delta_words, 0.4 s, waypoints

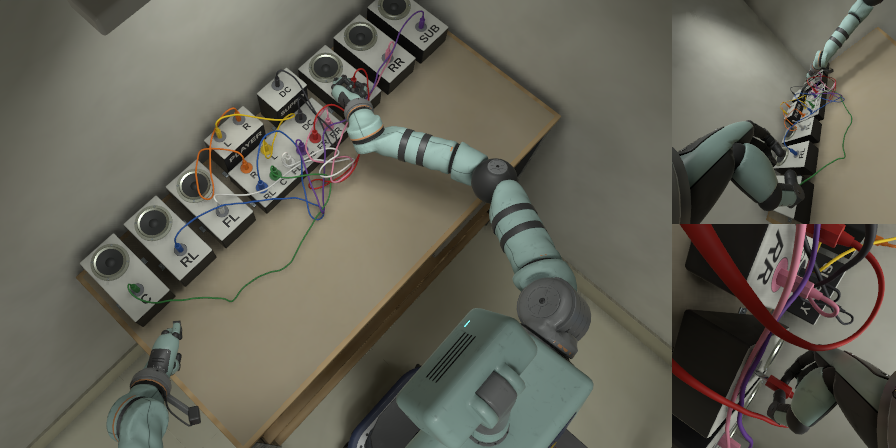R 40 1324 836, 37 37 85, -92 -1 40, 3, tips 15 28 90, 15 48 91, 5 38 52. L -289 1189 189, 1 97 26, -4 26 -96, 12, tips 14 -22 90, 14 -57 91, 5 -37 62. Base. Camera 1421, 0 94 34, 100 0 0

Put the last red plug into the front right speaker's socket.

R down 11 tipaway 0 close 3t501514493i503485490m500500501 L right 0 close 1t500500500i500500500m500500500
